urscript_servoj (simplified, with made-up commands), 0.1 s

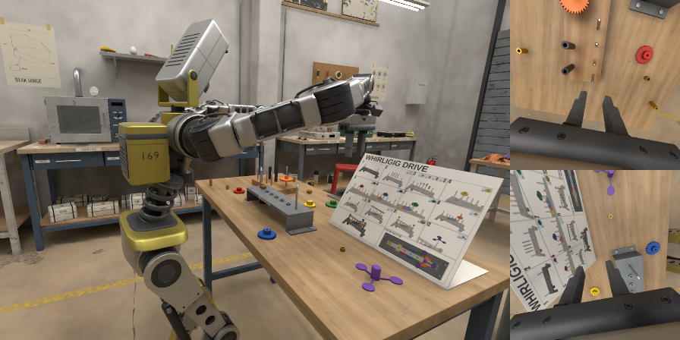R joints 117 48 -102 76 -74 102 -55, 500 -320 288, 0 0 -100, -99 14 0, 36. L joints 108 30 -121 38 -64 89 -95, 595 357 204, 0 0 -100, -99 16 0, 28. Torso joints 403. Base. Camera -225 -824 407, 55 81 -22, 83 -56 2
right: servoj([2.0460, 0.8417, -1.7885, 1.3224, -1.3000, 1.7825, -0.9533])
right: rq_move(172)
left: servoj([1.8810, 0.5269, -2.1121, 0.6665, -1.1099, 1.5561, -1.6644])
left: rq_move(190)
set_torso([0.403])
set_base([0.000, 0.000, 0.0000])

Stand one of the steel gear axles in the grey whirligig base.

left: servoj([1.8752, 0.5282, -2.1119, 0.6674, -1.1109, 1.5494, -1.6647])
set_base([0.000, 0.000, 0.0003])
